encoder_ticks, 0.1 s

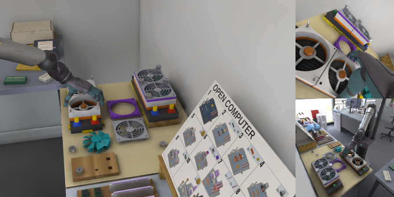R joints -65 18 -43 108 -23 31 54, 513 165 63, 1 -5 -100, 98 -19 2, 96, tips 15 -24 116, 21 118 117, 4 118 118, -13 118 115, -28 114 95. Torso joints 501. Base. Camera 245 -1001 848, 36 76 -54, 91 -41 2
1310,2257,1557,3278,1787,2395,2658,96,15,-24,116,21,118,117,4,118,118,-13,118,115,-28,114,95,501,0,0,2048

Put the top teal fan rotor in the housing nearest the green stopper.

1316,2216,1557,3269,1787,2426,2632,96,15,-24,116,20,118,117,4,117,118,-13,118,114,-28,115,94,501,0,0,2048
